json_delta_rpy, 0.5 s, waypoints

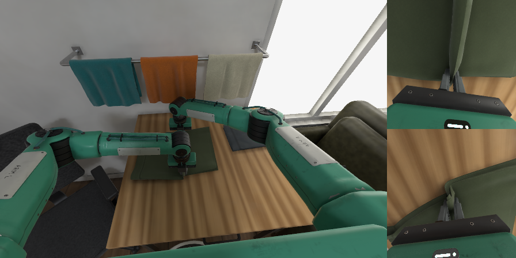R 693 2 817, 1 0 -100, -5 -100 0, 11. L 475 3 818, 1 -1 -100, -7 -100 1, 10. Base. Head -6 46. Camera 135 -8 1448, 69 -7 -72, -10 -99 0

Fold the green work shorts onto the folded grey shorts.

{"right": {"position": {"x": 0.3, "y": -0.7, "z": 7.0}, "rotation": {"roll": -0.1, "pitch": 0.1, "yaw": 0.0}, "grip": 0.05}, "left": {"position": {"x": -0.1, "y": 1.4, "z": 7.0}, "rotation": {"roll": 0.3, "pitch": 0.5, "yaw": 0.0}, "grip": 0.04}, "base": {"forward": 0.1, "left": 0.0, "turn_left": 0.0}}
